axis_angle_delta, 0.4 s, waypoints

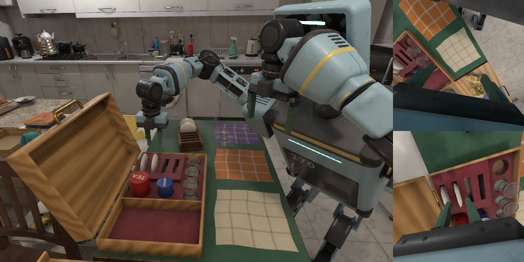R 525 -439 951, 1 0 -100, -73 68 -1, 33. L 361 -56 1137, 0 0 -100, 0 100 0, 110. Base. Camera 827 260 1386, -52 -72 -46, -81 59 -1

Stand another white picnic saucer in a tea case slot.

right position: -2.8 -1.0 1.3; rotation: 0.02 0.05 -1.00 6.1; gripper: 3.3
left position: 0.0 0.0 0.0
base: 0.0 0.0 0.0
